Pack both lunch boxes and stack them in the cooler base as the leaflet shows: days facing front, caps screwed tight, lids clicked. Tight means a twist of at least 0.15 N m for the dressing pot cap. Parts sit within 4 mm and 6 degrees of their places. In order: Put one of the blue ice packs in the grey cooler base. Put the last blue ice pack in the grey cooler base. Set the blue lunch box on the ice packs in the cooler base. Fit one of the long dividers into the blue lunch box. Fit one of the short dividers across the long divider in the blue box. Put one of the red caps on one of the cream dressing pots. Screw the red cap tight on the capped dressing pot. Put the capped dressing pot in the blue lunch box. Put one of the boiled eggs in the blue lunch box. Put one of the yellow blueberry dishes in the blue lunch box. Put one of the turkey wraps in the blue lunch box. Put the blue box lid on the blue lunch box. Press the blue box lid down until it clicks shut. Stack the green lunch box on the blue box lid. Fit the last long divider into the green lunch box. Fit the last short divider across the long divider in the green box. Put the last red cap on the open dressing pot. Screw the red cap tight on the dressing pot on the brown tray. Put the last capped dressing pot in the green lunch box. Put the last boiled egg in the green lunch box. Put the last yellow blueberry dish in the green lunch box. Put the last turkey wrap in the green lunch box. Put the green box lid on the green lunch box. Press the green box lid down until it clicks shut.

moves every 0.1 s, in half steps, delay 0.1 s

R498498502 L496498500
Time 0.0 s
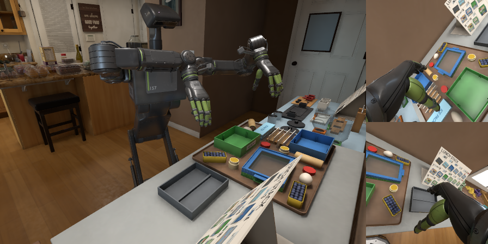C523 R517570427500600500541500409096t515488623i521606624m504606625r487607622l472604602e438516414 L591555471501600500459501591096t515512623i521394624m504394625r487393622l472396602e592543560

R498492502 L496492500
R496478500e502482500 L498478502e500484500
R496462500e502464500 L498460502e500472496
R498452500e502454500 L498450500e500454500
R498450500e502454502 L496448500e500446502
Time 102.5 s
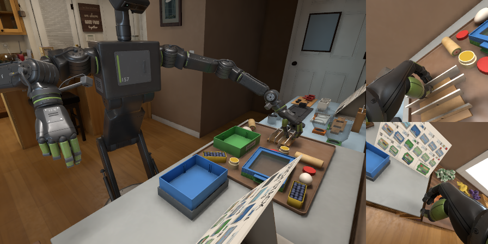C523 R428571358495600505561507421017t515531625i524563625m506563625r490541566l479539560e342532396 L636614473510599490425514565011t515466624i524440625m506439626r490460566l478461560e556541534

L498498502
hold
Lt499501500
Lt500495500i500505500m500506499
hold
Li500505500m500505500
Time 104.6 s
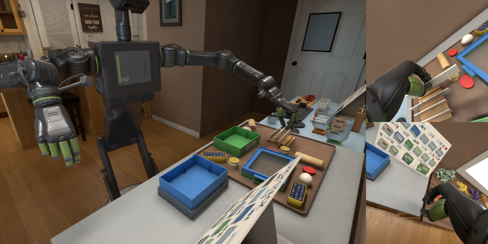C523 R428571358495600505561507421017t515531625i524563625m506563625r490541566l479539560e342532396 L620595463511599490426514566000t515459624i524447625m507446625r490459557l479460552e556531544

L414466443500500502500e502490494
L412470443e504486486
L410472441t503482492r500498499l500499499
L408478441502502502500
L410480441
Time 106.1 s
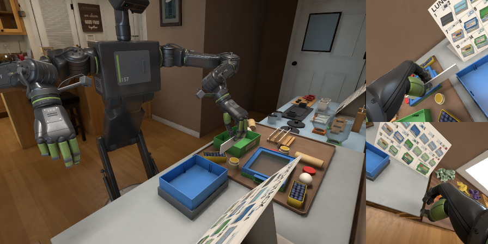C523 R428571357495600505561507421017t515531625i524563625m506563625r490541566l479539560e342532396 L547584413508599492427512567000t516459623i524446625m507447625r490457556l478458551e557531506

L410514445
L412518445500502502500
L412524445e450520417
L415524448e444516418
L425522456500500500500e448514432
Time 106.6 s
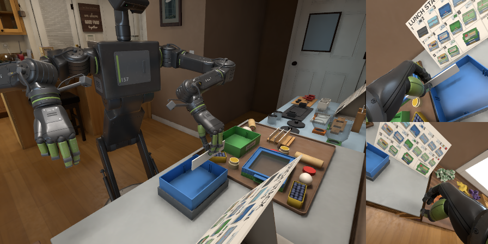C523 R428571357495600505561507421017t515531625i524563625m506563625r490541566l479539560e342532396 L522590397507599492427510568000t516459623i524446625m507447625r490457556l478458551e546535482

L441518464
L461510477
L478504487
L490502496
hold
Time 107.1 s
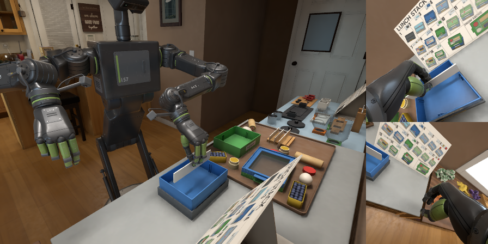C523 R428571357495600505561507421017t515531625i524563625m506563625r490541566l479539560e342532396 L510594389507599493427510568000t516459623i524446625m507447625r490457556l478458551e536539470

hold
hold
hold
L502498504t502482493m498510495
L504498506
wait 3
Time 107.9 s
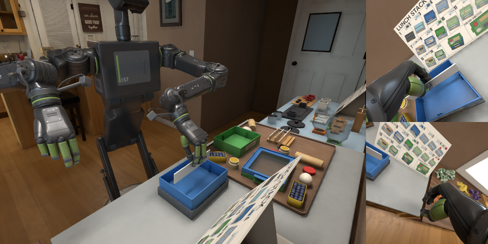C523 R428571357495600505561507421017t515531625i524563625m506563625r490541566l479539560e342532396 L510594389507599492427510568000t516459624i524447625m506447625r490457556l478458551e536539470

L504508506498502500500
L508520508494504500500
L508522508
L506516506496502502500
L502510504
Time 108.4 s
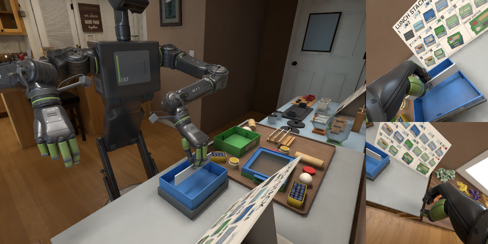C523 R428571357495600505561507421017t515531625i524563625m506563625r490541566l479539560e342532396 L511598390507599490428512569000t516459624i524447625m506447625r490457556l478458551e537541472

L502506506500500500500
L500504504502500496500
L500504500504500494500
L500504500504500496500
L500500502504500498500
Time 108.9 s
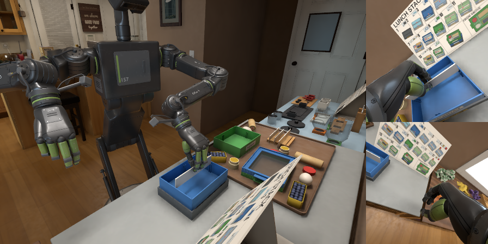C523 R428571357495600505561507421017t515531625i524563625m506563625r490541566l479539560e342532396 L512600390509599491429513569000t516459624i524446625m506447625r490457556l478458551e537543472

L500498502
hold
hold
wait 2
L498498504498500498500
L498502504
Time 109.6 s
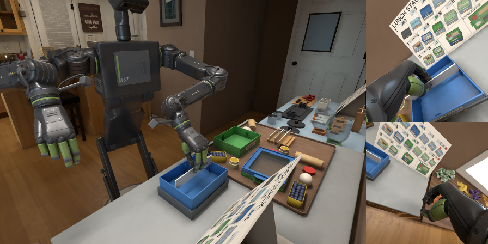C523 R428571358495600505561507421017t515531625i524563625m506563625r490541566l479539560e342532396 L512601390509599493429512569000t516459624i524446625m506447625r490457556l478458551e536542471

L500508504
L502510502
L500510502
L500510504i498508497
L500508504
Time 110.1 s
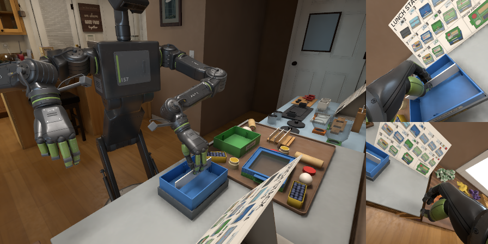C523 R428571357495600505561507421017t515531625i524563625m506563625r490541566l479539560e342532396 L511603390510599492429513569000t516459624i524447625m506447625r490457556l478458551e535544471

L500508504
L500508502e496500496
L500508502e496500496
L502508502e496504498
L502510504e498504500
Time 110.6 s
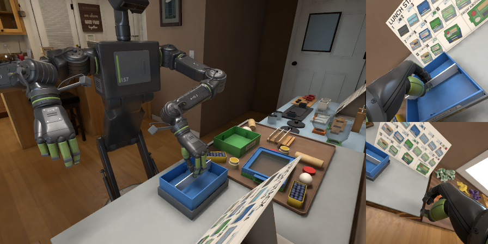C523 R428571357495600505561507421017t515531625i524563625m506563625r490541566l479539560e342532396 L511606390510599492429513569000t516459624i524446625m506447625r490457556l478458551e535545471

L500510502
L500508502
L500508504
L500510504
hold
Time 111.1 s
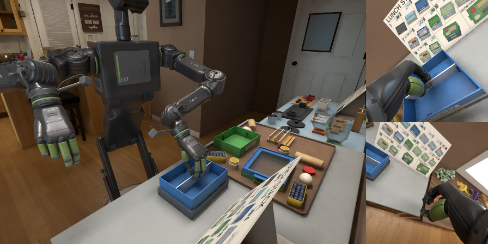C523 R428571357495600505561507421017t515531625i524563625m506563625r490541566l479539560e342532396 L511609390510599492429513569000t516459624i523446625m506447625r490457556l478458551e534546471

L500500502
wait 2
Lt501487495i499506497m499507496
Lt500496499i500502499m500502499
Lt500501500i500499500m500499500
Lt500503500i500497500m500497500
Lt500505500i500494500m500494500
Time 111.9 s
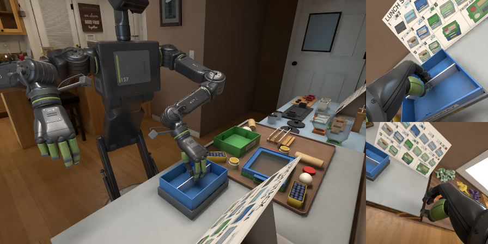C523 R428571358495600505561507421017t515531625i524563625m506563625r490541566l479539560e342532396 L511610390510599492429513569001t515461624i524445625m506445625r490457556l478458551e534547471

Lt500507500i500493500m500493500r500501502l500501501
Lt500505500i500496500m500495500r500502506l501502505
Lm500498500r500502504l500502504
Lr500503504l501501506
Lr500501505
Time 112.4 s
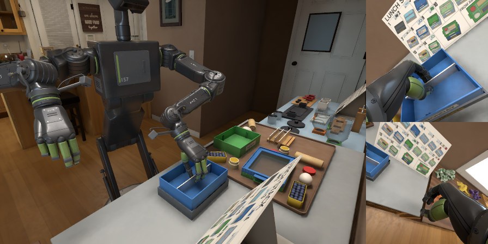C523 R428571357495600505561507421017t515531625i524563625m506563625r490541566l479539560e342532396 L511610390510599492429513569014t515467624i524439625m506439625r490459560l478460555e534547471

L502496502l501500504
Lr500499503
L500494502
L500486504r500500501
L500474504
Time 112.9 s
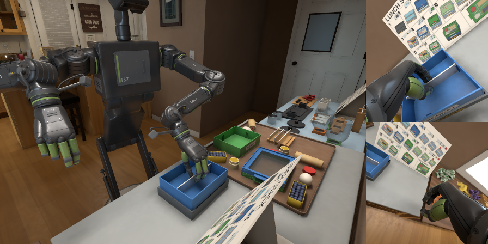C523 R428571357495600505561507421017t515531625i524563625m506563625r490541566l479539560e342532396 L511609390510599492429513569014t515467624i524439625m506439625r490460565l479460560e534547471

L502454502
L500438502
L500440502
L500456502e504474496
L500476502e502480496
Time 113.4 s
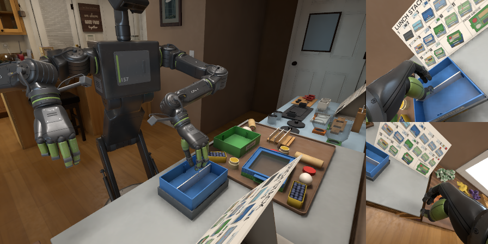C523 R428571358495600505561507421017t515531625i524563625m506563625r490541566l479539560e342532396 L511597390510599492429513569014t515467624i524439625m506439625r490460566l479460560e536541471

Le500494498
hold
hold
L519494519
L541492537t500496499i499502499m500502499r500500499l500500499
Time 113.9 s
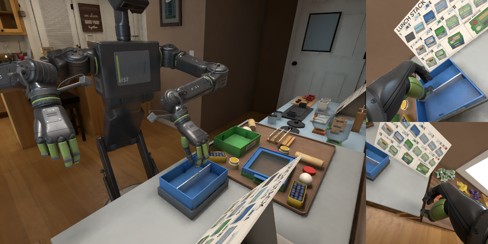C523 R427571357495600505561507421017t515531625i524563625m506563625r490541566l479539560e342532396 L512595390510599492429513569014t515467624i524439625m506439625r490460566l479460560e537539471

L561490552500498502500t500501500i500499500m500499500r500499500l500501500
L572490562t500495499i500502500m500502500r500500499l500500499e552486570
L578492568t501490497i499504499m500504498r500500497l500500497e552484580
L578492570498498500500t501484495i499508498m499508497l501500497e546486583
L578492570t499505502i500498501m500498501r500500502l500500501e540490587
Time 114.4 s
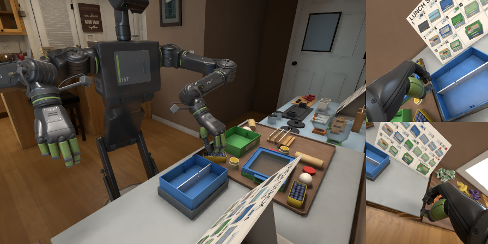C523 R428571358495600505561507421017t515531625i524563625m506563625r490541566l479539560e342532396 L530593406510599492428513568003t516460622i523442624m506442623r490460564l479461557e549536487

L578494568t499505502i501498501m500499502r500500502e533488589
L580496568t499510503i501496501m500495502r500500502l500500502e527486591
L580498568t500505501m500498501r500500501e521488593
L580502570500498500500e513490588
L578502570
